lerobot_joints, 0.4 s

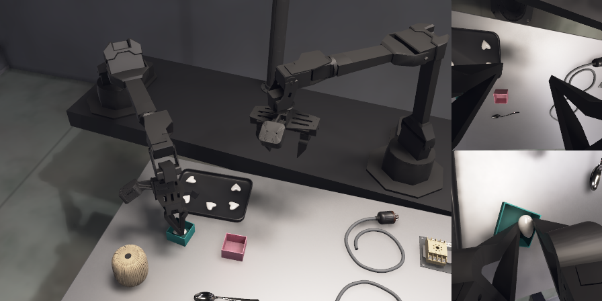R joints 45 49 48 0 59 101, 522 -17 35, 29 28 -91, 77 49 40, 19. L joints 50 10 83 -1 91 48, 319 168 176, -4 6 -100, 2 100 6, 66. Camera 1096 321 868, -70 -27 -66, -36 93 0
{"right_j1.pos": 44.6, "right_j2.pos": 49.4, "right_j3.pos": 48.0, "right_j4.pos": -0.3, "right_j5.pos": 58.6, "right_j6.pos": 101.0, "right_grip.pos": 29, "left_j1.pos": 49.6, "left_j2.pos": 10.3, "left_j3.pos": 82.6, "left_j4.pos": -0.5, "left_j5.pos": 91.0, "left_j6.pos": 48.3, "left_grip.pos": 100}

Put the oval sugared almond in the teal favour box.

{"right_j1.pos": 44.7, "right_j2.pos": 49.5, "right_j3.pos": 48.9, "right_j4.pos": -0.3, "right_j5.pos": 57.5, "right_j6.pos": 101.0, "right_grip.pos": 27, "left_j1.pos": 49.6, "left_j2.pos": 10.3, "left_j3.pos": 82.6, "left_j4.pos": -0.5, "left_j5.pos": 91.0, "left_j6.pos": 48.3, "left_grip.pos": 100}
